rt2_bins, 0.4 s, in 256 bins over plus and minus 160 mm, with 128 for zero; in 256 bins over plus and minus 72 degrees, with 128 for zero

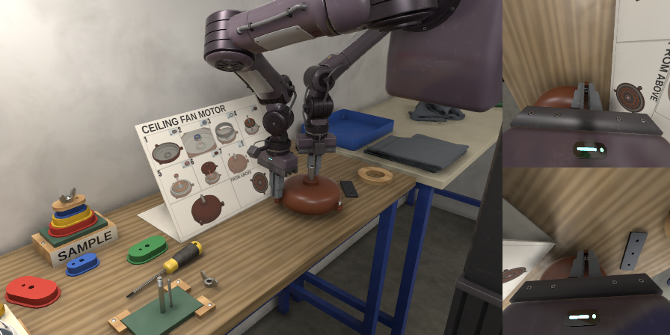R 446 -146 53, 0 0 -100, -61 -79 0, 8. L 438 31 54, 0 -1 -100, 99 -13 0, 7. Base. Camera -215 796 577, 64 -65 -41, -71 -70 1

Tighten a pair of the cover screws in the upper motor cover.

0 125 126 128 128 128 54 214 131 126 128 128 127 54 215 128 128 128
